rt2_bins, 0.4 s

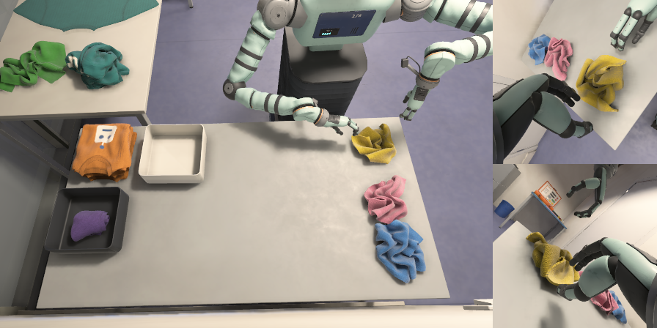R 434 16 824, 19 52 -83, 29 78 55, 35, tips 13 16 104, 17 63 105, 4 64 105. L 408 191 922, -29 8 -95, -92 25 30, 39, tips 12 -14 104, 18 -65 105, 3 -65 105. Base. Camera 995 -359 1797, -42 -1 -91, 5 100 -3

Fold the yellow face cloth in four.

0 131 140 110 129 128 128 141 128 128 128 128 128 128 128 128 128 128 128 128 128 128 128 133 128 128 128 128 128 128 128 128 128 128 128 128
